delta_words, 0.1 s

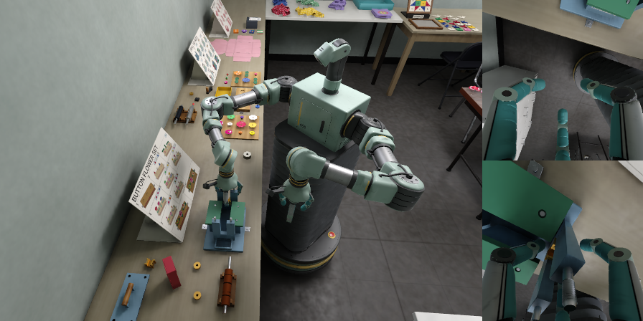R -57 975 766, 0 100 -1, 8 1 100, 62, tips 0 -39 147, 34 19 146, -34 19 146. L 180 821 590, 0 100 0, -66 0 76, 63, tips 0 40 146, 34 -20 147, -34 -20 147. Base. Camera 1056, 0 70 71, 100 0 0

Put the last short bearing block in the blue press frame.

R right 1 up 27 close 1i500501500m499501500 L right 0 open 1t500500500i501499500m499499500 B500500500
